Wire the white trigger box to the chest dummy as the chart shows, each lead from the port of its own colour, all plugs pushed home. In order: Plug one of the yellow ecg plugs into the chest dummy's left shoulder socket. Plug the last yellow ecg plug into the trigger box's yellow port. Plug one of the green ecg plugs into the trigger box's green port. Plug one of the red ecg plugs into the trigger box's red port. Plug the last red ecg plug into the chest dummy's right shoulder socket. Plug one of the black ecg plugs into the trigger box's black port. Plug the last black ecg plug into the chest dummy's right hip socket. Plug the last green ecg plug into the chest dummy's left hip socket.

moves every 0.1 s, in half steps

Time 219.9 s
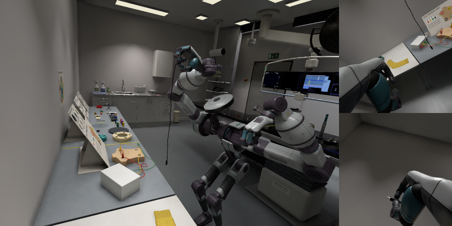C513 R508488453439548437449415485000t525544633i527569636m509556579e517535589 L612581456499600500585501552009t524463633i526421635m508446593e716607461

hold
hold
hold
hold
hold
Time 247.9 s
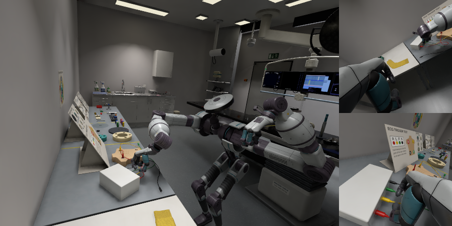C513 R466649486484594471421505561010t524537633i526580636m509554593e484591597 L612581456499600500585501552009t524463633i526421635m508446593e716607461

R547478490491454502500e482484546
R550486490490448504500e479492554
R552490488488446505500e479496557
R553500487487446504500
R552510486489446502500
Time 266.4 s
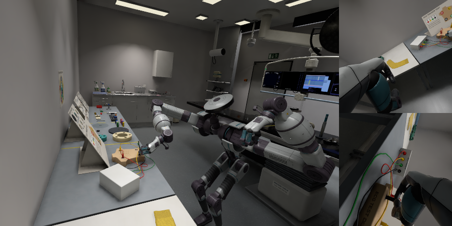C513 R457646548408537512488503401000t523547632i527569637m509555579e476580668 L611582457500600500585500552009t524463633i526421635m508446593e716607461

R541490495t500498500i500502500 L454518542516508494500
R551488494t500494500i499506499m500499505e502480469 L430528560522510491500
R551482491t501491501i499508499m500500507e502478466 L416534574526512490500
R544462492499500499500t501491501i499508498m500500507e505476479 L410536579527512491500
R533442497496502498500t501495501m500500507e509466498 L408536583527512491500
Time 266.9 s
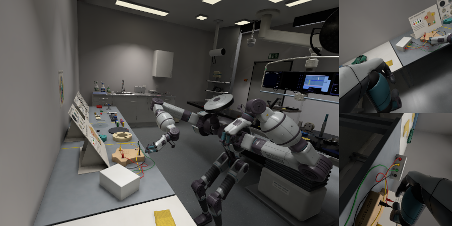C513 R469640546408538511489502401009t524537633i526578636m509555587e476576662 L591590475509597521590483541009t524463633i526421635m508446593e702601453

R517408504493502498500t501499500m500499506 L408536586527514491500
R504384507490502495500m500500505e513482547 L409538585526514493500
R488374519486504494500t500501500e511504569 L408538583523514495500
R470380532479504492500e511522584 L406538584519514497500e412484474
R446398554472504490500 L408538586514512498500e405482478
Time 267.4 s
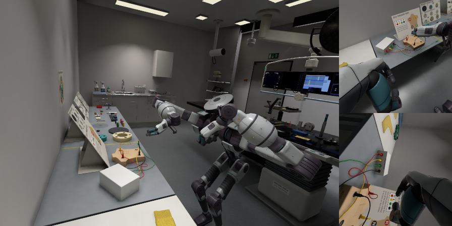C513 R467609551411544508485489402010t524537633i526580635m509555593e479573676 L567599498520590538592470524009t524463633i526421635m508446593e677596444

R424422574465506488500 L408540589510512502500e403492480
R411448589462508488500 L409540590500514508500e397490485
R405468594460506488500 L411540589489512515500
R406478599460506488500 L412538588482508519500
R410484603461506487500e561562618 L412536590480506523500e389482503
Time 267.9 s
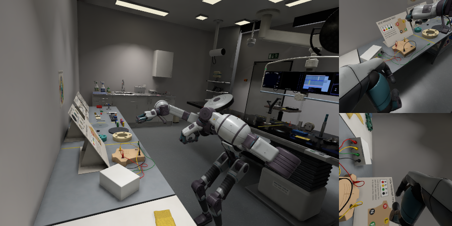C513 R443598574417556497475459412009t524537633i526580635m509555593e490587710 L543610522516594530597479516009t524463633i526421635m508446593e648592440

R425488611462506488500e572554613 L413532592483502523500e383480508
R440492622464506490500e582554612 L413528592491498519500e382482515
R457496628465506491500e591556607 L413526592498496515500
R468498631467506490500 L410524592502494514500
R480502634469506490500 L411524589506492513500
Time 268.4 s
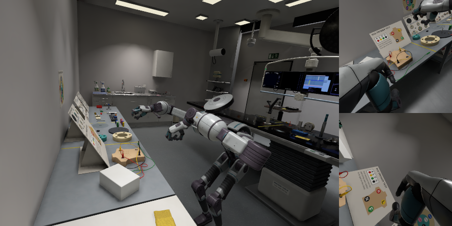C513 R430597607423562482464436432009t524537633i526580635m509555593e512601739 L518618546502597525598493519009t524463633i526421635m508446593e615588445

R489504634472504490500 L411522589508492512500e383502541
R497504634474504492500 L411520589509492510500e390502545
R502506636474504492500 L410520592511490509500e390510551
R506510635475504490500 L409522590514490509500e397520553
R510510634476504492500e617544546 L409524587514490509500e402522559
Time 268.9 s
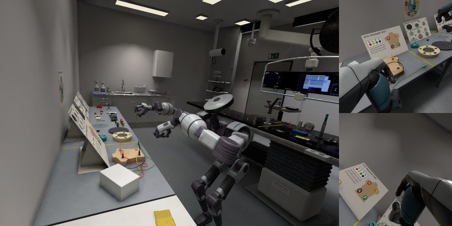C513 R430599643428563470456425450009t524537633i526580635m509555593e543614759 L494624570494594535597497526009t524463633i526421635m508446593e584590457

R516510631478504493500e618536539 L409528585512490508500e406522563
R519510628479504492500e617522531 L411532586512490508500e410528565
R519510623479504492500 L411536583511492509500e417536567
R518512610482502492500 L412540579511492509500e426542564
R517510590486502494500e583472514 L421542568510492508500e438540559
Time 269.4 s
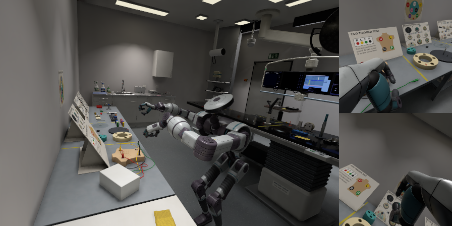C513 R435601675431561461449421466009t524537633i526580635m509555593e574617767 L470633593487589543595498532009t524463633i526421635m508446593e561598475

R514508569490502495500e561478507 L431542557508494506500e448538555
R508502536e534488505 L435544551507496505500e455540552
R502502511e511494501 L438548545505496506500e461538549
R500502500500500500500e503500500 L441554540505496506500e465540548
L446556535504496504500e471540542
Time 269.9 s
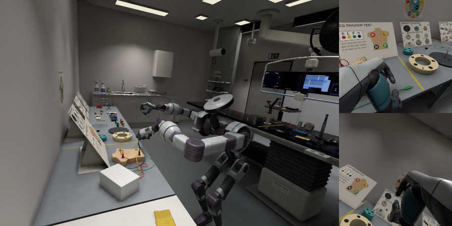C513 R437602682431560460448420469009t524537633i526580635m509555593e582614769 L454646606483586548594499535009t524463633i526421635m508446593e548608489

R500500500 L456550526e479536533
L468540515e485528525
L483522505e494516511
L493506501
hold
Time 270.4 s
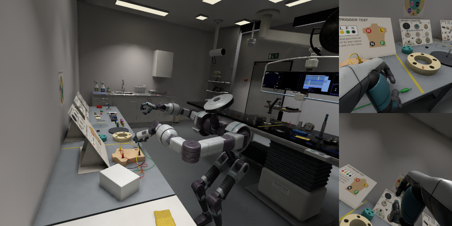C513 R437602682431560460448420469009t524537633i526580635m509555593e582614769 L448653610482586548593500536009t524463633i526421635m508446593e545613495

hold
hold
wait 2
L492514515
L484528530500498500500
L481538536
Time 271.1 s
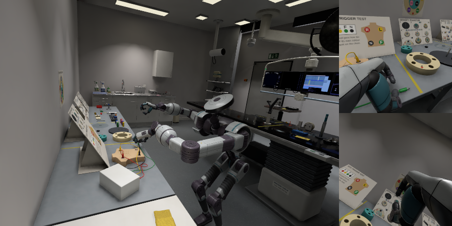C513 R437601682431561460448420469009t524537633i526580635m509555593e582614769 L446656613482586548593500536009t524463633i526421635m508446593e543616498

L484536530e484516530
L489530518e491512519
L494524511e494512514
L498522507e498514507
L498522504e500512503
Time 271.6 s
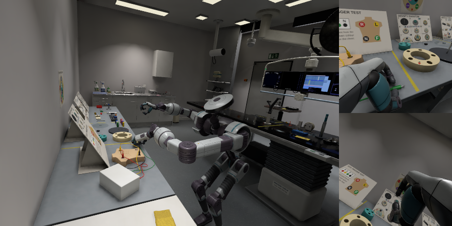C513 R437602682431561460448420469009t524537633i526580635m509555593e582614769 L443664618481586548593500537009t524463633i526421635m508446593e540620503

L499514501
L500506500
L500506500500498500500t499501501
hold
hold
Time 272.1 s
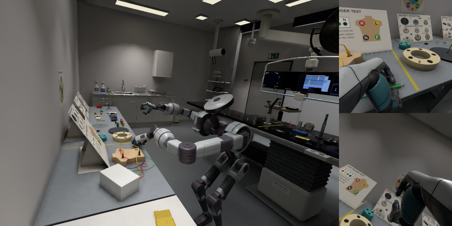C513 R437601682431560460448420469009t524537633i526580635m509555593e582614769 L443665618481586548593500537008t525462632i526421635m508446593e540620503

Lt499500501i500501500
Lt499496501i500504500
L499508501
Li500504501
L497508500i500505500
Lt499498500i501505500
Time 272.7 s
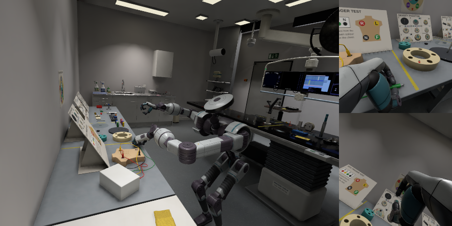C513 R437601682431560460448420469009t524537633i526580635m509555593e582614769 L443665618481586548593500537003t525459633i527426636m508446593e540620503

Lt499497500i501505500
Li501505500
Lt499497501i499500500
Lt499500500i500501499
Lt499498499i500503498m501500497
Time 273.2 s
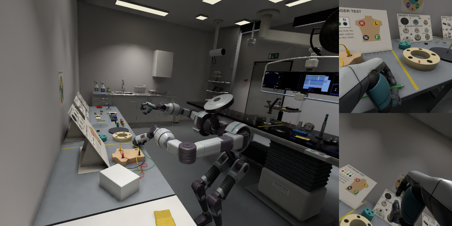C513 R437601682431560460448420469009t524537633i526580635m509555593e582614769 L444665618481586548593500537000t525457633i527430635m508446593e540620503

L497502500t499496498i501505497m501501496
L499494499m500500496
L499484499t500495498i501505498m500500496
L500478500t500497499i500503499m500500496
L500474500t500498500i500501500m500500496
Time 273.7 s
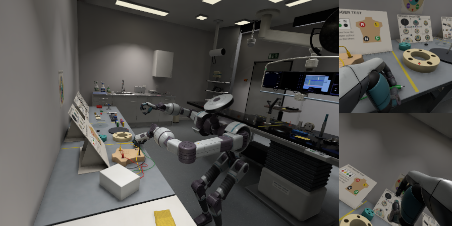C513 R437602682431560460448420469009t524537633i526580635m509555593e582614769 L443662618481586548593500538000t524457632i527431635m509446587e540619503

L500472500m500500496
L500470500m500499498e499478499
L500474500t501497499i501503499e499478499
L500484500
L500494500
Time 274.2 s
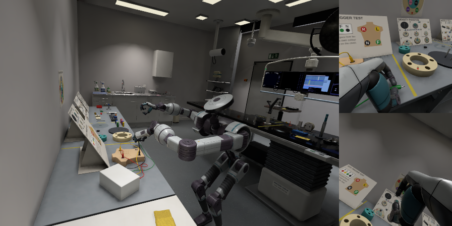C513 R437602682431560460448420469009t524537633i526580635m509555593e582614769 L443656618481586548593500538000t524457633i528431635m509445583e540615503

hold
hold
L496488498490504504500m500500501
L492476497480510505500t501494498i501505498m500500499
L489466494473514506500t501492497i501507497m500500498
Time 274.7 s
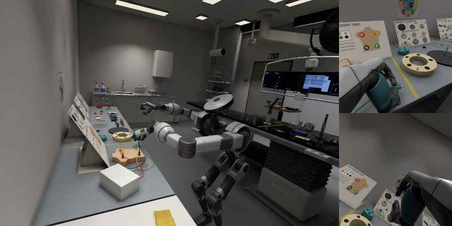C513 R437602682431560460448420469009t524537633i526580635m509555593e582614769 L442652617481590540594506533000t525456633i528431636m509445583e539611504

L488466492467514505500t501493497m500499497
L488466492466514507500t501493497i501508496m500499497e492430524
L489468491464516508500
L489470491464516508500m500500498
L492472491466516507500t501492497
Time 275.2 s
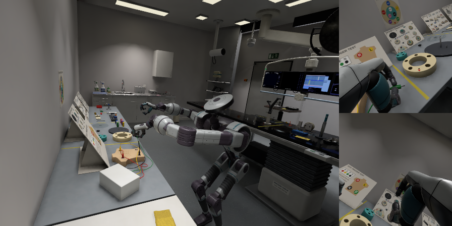C513 R437602682431560460448420469009t524537633i526580635m509555593e582614769 L439644613478597512597520515000t525456633i528431636m509444579e537594510

L491476490464516505500t501493497e495476521
L491480490466514507500e493490519
L492484488466514507500t501492496e498478515
L494486487464516508500t501493497e496486514
L495484488464516508500e497496511
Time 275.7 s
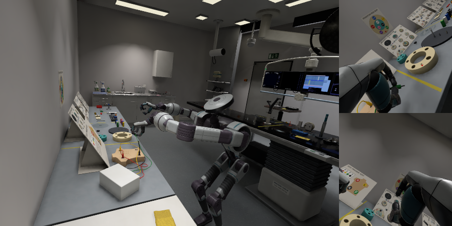C513 R437602682431560460448420469009t524537633i526580635m509555593e582614769 L437639609472595484596527493000t525456633i528431636m509444579e536589515

L495492488466516507500t501492496e497494511
L494490487466516507500t501493497e495504510
L495496486466516507500e496516504
L495498486464514508500t501492496e497522500
L495498483464514508500e499516499
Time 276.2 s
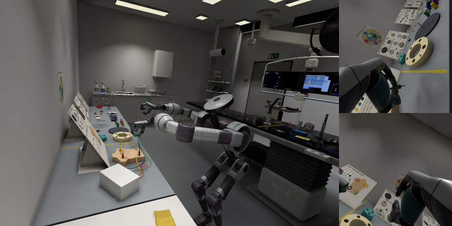C513 R437602682431560460448420469009t524537633i526580635m509555593e582614769 L435637604462583459592527470000t525456633i528431636m509444579e535591516

L495500483466516507500e499520496
L495502483466516507500t501493497e499518496
L497504484466514507500t501492496e499524496
L497500484464514508500t501493497e500520494
L497502481464516508500e500526492
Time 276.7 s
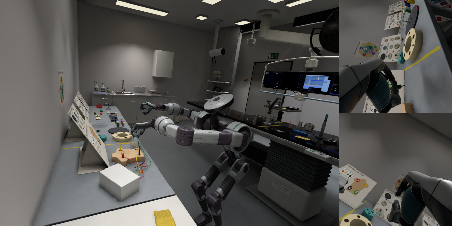C513 R437602682431560460448420469009t524537633i526580635m509555593e582614769 L433636599450564441584519449000t525456633i528431636m509444579e535596515

L497504481466516507500i501507496e504522486
L497504479466514507500e504528486
L500500473466508507500e504542486
L508506461473492503500t501492496i501508496e500548494
L514504450483474502500t501490495i501509495
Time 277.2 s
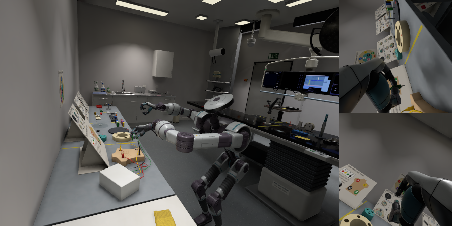C513 R437602682431561460448420469009t524537633i526580635m509555593e582614769 L434636590446543428582507443000t525456633i527431636m509444579e536606512

L518504449493464501500t502489495i502511494
L520502450499462501500t502487494i503512493
L519504453500464500500t502486493i503514492
L521504457500468500500t502485492i502515491e497498508
L523504460500478500500i500516490e502494496
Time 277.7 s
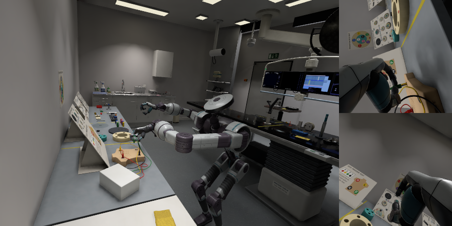C513 R437602682431561460448420469009t524537633i526580635m509555593e582614769 L440637576470542414595507469000t525456633i529431636m509444579e535608514

L525502462500488500500
L526504466t501486493i502515491
L523504469t501490496i501511494m500499499
L514502482t500493497i500509495
L505500493i501509495
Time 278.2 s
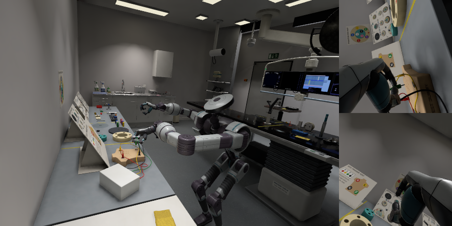C513 R437602682431560460448420469009t524537633i526580635m509555593e582614769 L445638569472542414596507472000t524456634i527432637m509443578e538608507

Lt501492496
Lm500501501
hold
hold
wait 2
L503510500493500498500
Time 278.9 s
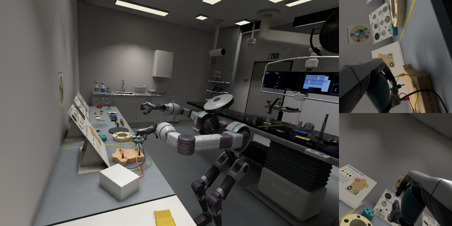C513 R437602682431560460448420469009t524537633i526580635m509555593e582614769 L445638569472542414596507473000t524456634i527431637m509444579e538608507

L504522499488500495500
L504528499489500497500
L503526500493500498500e498522504
L501516499
hold
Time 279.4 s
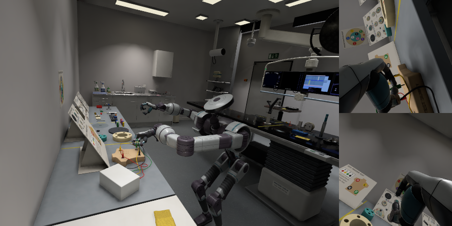C513 R437602682431561460448420469009t524537633i526580635m509555593e582614769 L446643569473536411596502472000t524456634i527431637m509444579e537611509

L500500500
hold
hold
hold
hold
L500502497
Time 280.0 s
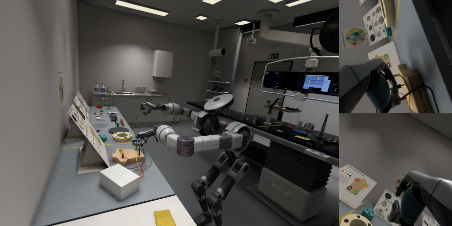C513 R437602682431560460448420469009t524537633i526580635m509555593e582614769 L446643569473536411596502472000t524456634i527431637m509444579e537611509

L500504497501500499500
L500508500
L500508500
L500510500
L500510500
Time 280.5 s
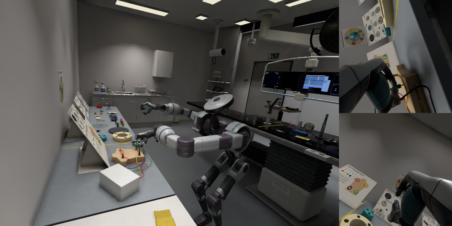C513 R437602682431560460448420469009t524537633i526580635m509555593e582614769 L446645568474537411596502472000t524456634i527431637m509444579e537612509

L500510500e501516499
L500510500t501490495i502510494e501524499
L499510499t501489495i502512494
Lt502487494i503513492
Lt502486493i503515491
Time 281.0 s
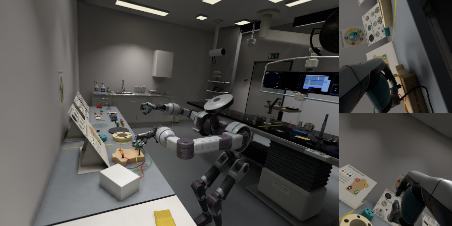C513 R437602682431560460448420469009t524537633i526580635m509555593e582614769 L446647568474537411596502472000t524455634i529431637m509444579e537616509

Lt502485492i503516490
Lt502484491i501517489
hold
Lt503484492
hold
hold
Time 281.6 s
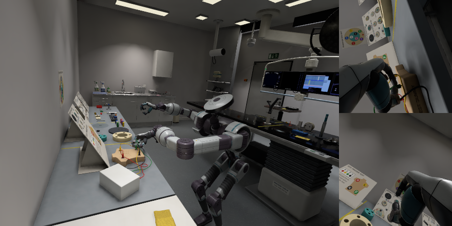C513 R437602682431560460448420469009t524537633i526580635m509555593e582614769 L446647569474537411596502472000t524455634i529431637m509444579e537616509

L501502499t502489494i501512492m500500503
L501500499t501497498i499502496m500500507
Lt500503500i498494498m500503511
L500498500t500505500i498493499m500501510
L500490500i498493500m500500507
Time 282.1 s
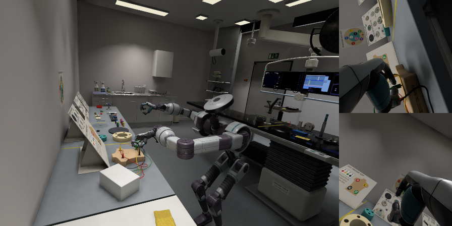C513 R437602682431560460448420469009t524537633i526580635m509555593e582614769 L446646568474537411596502472002t524459633i527425635m509446591e537616509

L500482500i499497500
L500480500i499500500
L500482500t500499500
L500488500t500499500
hold
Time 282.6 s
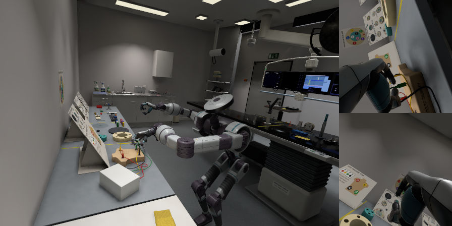C513 R437602682431560460448420469009t524537633i526580635m509555593e582614769 L446642568474537411596502472004t524459633i526424635m509446593e537614508

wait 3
Lt500497500i500503500
Lt500495500i501505500
Li501505500
Lt500496500i501505500
Lt500497500i500505500
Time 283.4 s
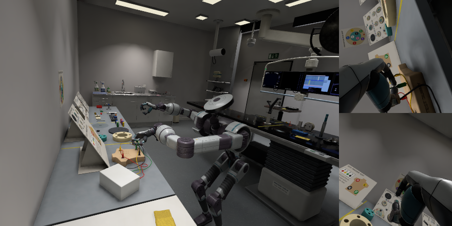C513 R437602682431560460448420469009t524537633i526580635m509555593e582614769 L446642568474537411596502472000t524454633i528431635m509446593e537614508

Lt500497500i500505500
Lt500496500i501505500
Lt500500499i500501500
Lt501495497i501505497m500500498
Lt501494497i501506497m500500497
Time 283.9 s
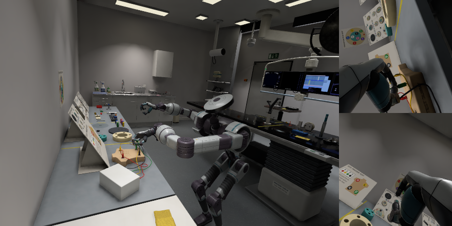C513 R437602682431560460448420469009t524537633i526580635m509555593e582614769 L446642568474537411596502472000t524453634i528433636m509446592e537614508

Li501506497m500500496
Lt501493497m500500496
Li501507496m500500496
Lt501492496m500500496
Li502508496m500500496
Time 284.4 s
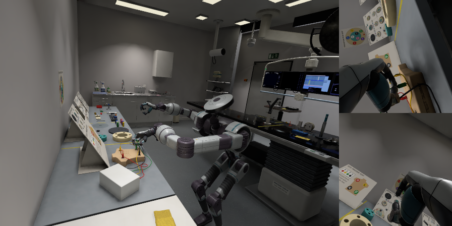C513 R437602682431560460448420469009t524537633i526580635m509555593e582614769 L446642568474537411596502472000t524452634i527433636m509446585e537614508

Lm500500496
L500502500m500500496
L500504500t501490495i501510494m500500497
L500508500m500499497
L501510499t502489494i502511493
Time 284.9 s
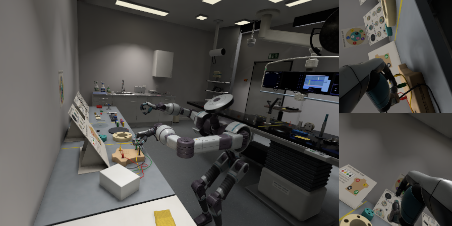C513 R437601682431560460448420469009t524537633i526580635m509555593e582614769 L446642569474537411596502472000t523452634i527433636m509445580e537614509

L503514500m500499500
L503516500t503488494i503512493
L500518500t503487493i503513492m500500501
L500516500
L501518499t502486492i499514491
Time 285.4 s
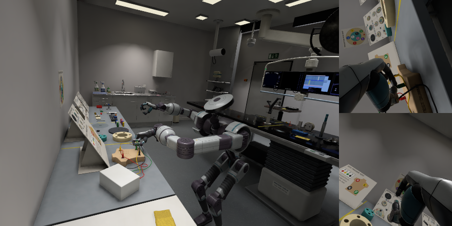C513 R437601682431560460448420469009t524537633i526580635m509555593e582614769 L447644569473537411596502472000t522452634i528433636m509444580e537615509

Li502514491
hold
L501518499t503485492i501516490
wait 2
Lt505484491i504516490m500500499
hold
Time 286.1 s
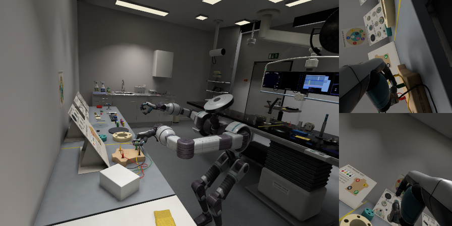C513 R437601682431560460448420469009t524537633i526580635m509555593e582614769 L447644569473537411596502472000t522451634i527433636m509444580e537615509

hold
L500506497t504487492i503514491
L499500499t503497496i501504495m500501505
Lt502508501i499492498m500500507
L503498503t502511500i498488499m500502510
L506494519t501511501i498488501m500502506
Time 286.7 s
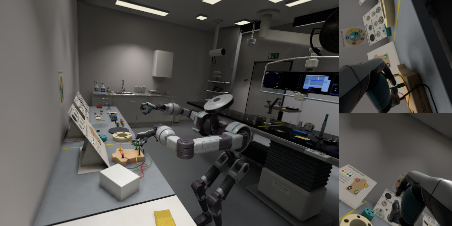C513 R437602682431561460448420469009t524537633i526580635m509555593e582614769 L447644569474537411596502472001t524458633i527426634m509446587e537615509

L511488536i499494501m500500506e490488522
L513484545t500502500i500499500
L515480549
L515478546501502499500
L515470543506504497500
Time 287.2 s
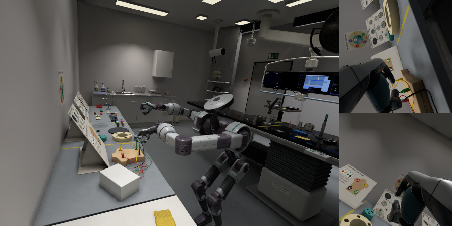C513 R437602682431560460448420469009t524537633i526580635m509555593e582614769 L450639580473537411596501471010t524463633i526421635m509446593e534613516

L516452545513510494500e495472510
L519436548519514491500e500434500
L522426548523518490500e506404492
L520422546526520490500e515384487
L519424542526520490500e521390484
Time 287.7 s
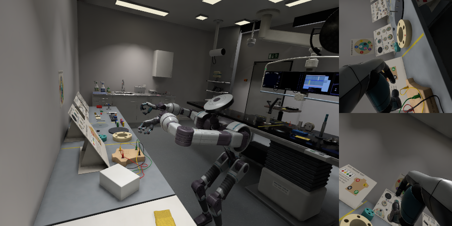C513 R437602682431560460448420469009t524537633i526580635m509555593e582614769 L455623593465553423591500459010t524463633i526421635m509446593e535594516

L517430536523518490500e523406487
L514448530519514491500e522424488
L510462520515510492500e519440494
L504480510e513464494
L500494503504502499500
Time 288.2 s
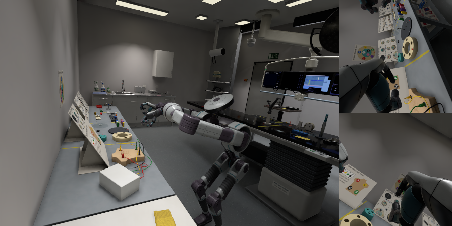C513 R437602682431560460448420469009t524537633i526580635m509555593e582614769 L458611601461565435586501449010t524463633i526421635m509446593e540575514

L499500499
hold
hold
hold
hold
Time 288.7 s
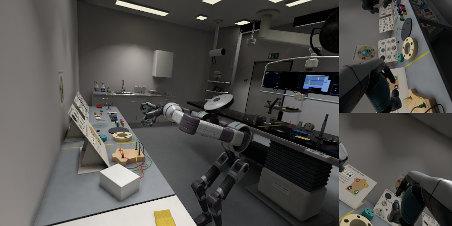C513 R437602682431560460448420469009t524537633i526580635m509555593e582614769 L458611601461566436586501449010t524463633i526421635m509446593e540575514

hold
hold
hold
hold
hold
